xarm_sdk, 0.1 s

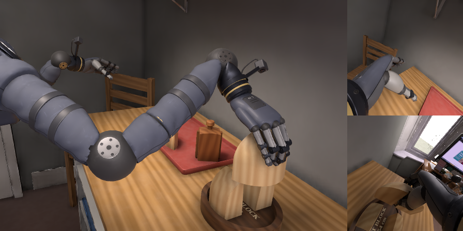R 508 -637 212, 14 -19 -97, -16 -97 16, 41, tips 16 19 124, 21 75 125, 4 75 125, -12 71 121, -27 88 110. L 557 199 220, 73 -49 -48, -62 -77 -15, 96, tips 15 12 123, 21 -106 124, 4 -106 125, -13 -107 122, -28 -104 102. Base. Camera -3 -946 502, 58 73 -35, 79 -61 4
right.set_servo_cartesian([507.8, -636.8, 211.5, 170.5, -9.7, -7.7])
right.set_gripper_position(363)
right.move_thumb(15.7, 18.8, 124.2)
right.move_index(21.3, 74.7, 125.4)
right.move_middle(3.6, 74.9, 125.4)
right.move_ring(-12.2, 70.5, 121.2)
right.move_little(-27.4, 88.0, 109.6)
left.set_servo_cartesian([557.1, 199.2, 219.5, -163.1, -59.8, -53.3])
left.set_gripper_position(850)
left.move_thumb(15.0, 12.0, 123.1)
left.move_index(21.1, -105.7, 124.2)
left.move_middle(4.0, -106.2, 125.3)
left.move_ring(-12.6, -106.9, 121.5)
left.move_little(-28.2, -104.4, 102.2)
base.move(0.0, 0.0, 0.0)

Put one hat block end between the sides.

right.set_servo_cartesian([508.4, -636.7, 208.3, 170.4, -8.4, -8.7])
right.set_gripper_position(232)
right.move_thumb(18.7, 53.7, 113.2)
right.move_index(20.4, 53.8, 120.4)
right.move_middle(4.1, 63.2, 121.6)
right.move_ring(-12.6, 68.2, 120.6)
right.move_little(-27.5, 88.8, 109.6)
left.set_servo_cartesian([556.8, 199.6, 219.6, -163.1, -59.9, -53.3])
base.move(-0.1, 0.0, 0.0)
